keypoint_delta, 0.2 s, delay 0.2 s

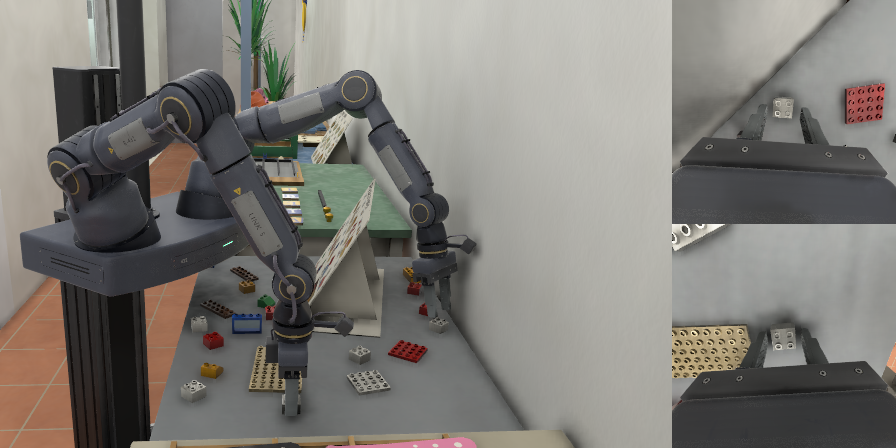R -51 599 936, 0 100 -1, 8 -1 -100, 46. L 257 566 1272, 17 98 -15, -66 0 -75, 46. Base. Camera 619, 1 29 96, 100 -4 0

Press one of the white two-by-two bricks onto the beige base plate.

R500499500503501460496501540 L500500500 B500500500
